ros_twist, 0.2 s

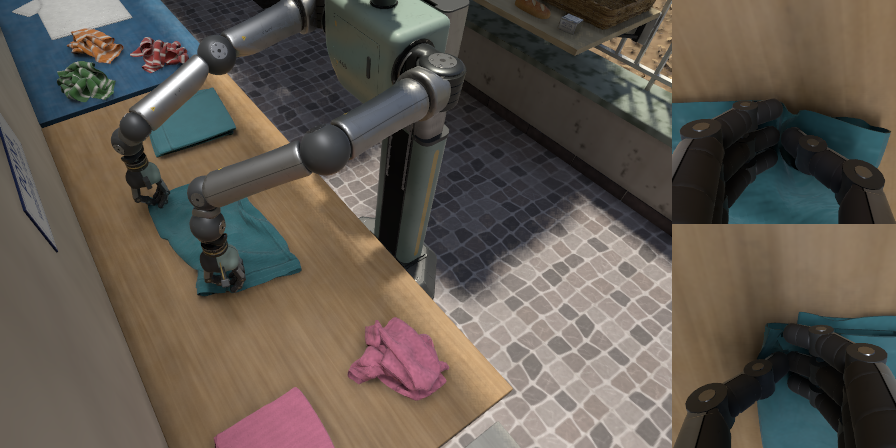R 716 -218 859, 0 0 -100, -100 1 0, 0, tips 0 -4 142, 23 9 146, 0 8 144, -23 9 146. L 661 172 864, 0 1 -100, 95 -32 0, 0, tips 0 7 143, 23 -11 147, 0 -11 146, -23 -11 147. Base. Camera 794 883 1898, -35 -53 -77, -83 56 -1

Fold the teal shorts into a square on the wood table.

right_twist: {linear: {x: -0.002, y: 0.000, z: 0.024}, angular: {x: -0.01, y: 0.03, z: 0.00}}
right_gripper: {position: 0.010}
right_thumb: {thumb_x: 0.000, thumb_y: -0.105, thumb_z: 0.033}
right_index: {index_x: 0.000, index_y: 0.029, index_z: 0.000}
right_middle: {middle_x: 0.000, middle_y: 0.102, middle_z: 0.041}
right_ring: {ring_x: 0.000, ring_y: 0.029, ring_z: 0.000}
left_twist: {linear: {x: 0.000, y: 0.000, z: 0.000}, angular: {x: 0.00, y: 0.00, z: 0.00}}
left_gripper: {position: 0.000}
left_thumb: {thumb_x: 0.000, thumb_y: 0.000, thumb_z: 0.000}
left_index: {index_x: 0.000, index_y: 0.000, index_z: 0.000}
left_middle: {middle_x: 0.000, middle_y: 0.000, middle_z: 0.000}
left_ring: {ring_x: 0.000, ring_y: 0.000, ring_z: 0.000}
cmd_vel: {linear: {x: 0.000, y: 0.000}, angular: {z: 0.00}}
